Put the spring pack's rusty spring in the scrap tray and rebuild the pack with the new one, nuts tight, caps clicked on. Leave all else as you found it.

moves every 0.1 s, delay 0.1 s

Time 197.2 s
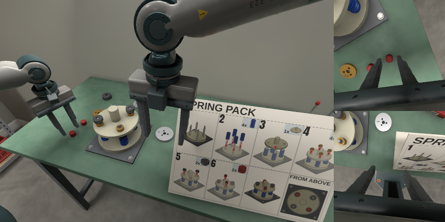C542 R496581316500600500596500472080e576489299 L399621358500600500448500414042e345548292 E517541

L500498499500437500500
L500498498500437500500
L501498498500437500500
L501499499500437500500
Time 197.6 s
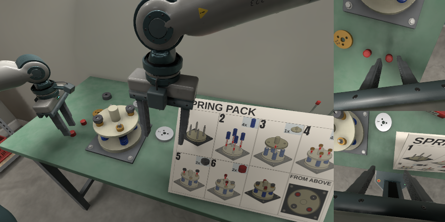C542 R496580316500600500596500472080e576489299 L399621358500600500527500404042e345548292 E517541

L501499499500437500500
L501499499500437500500
L501498499500437500500
L500498499500448500500
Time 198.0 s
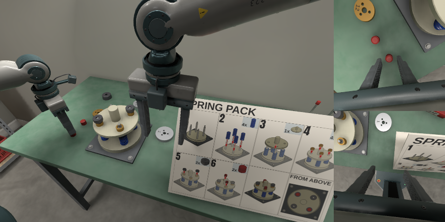C542 R496580316500600500596500472080e576489299 L399621358500600500579500438042e345548292 E517541

L500499499500467500500
hold
hold
hold
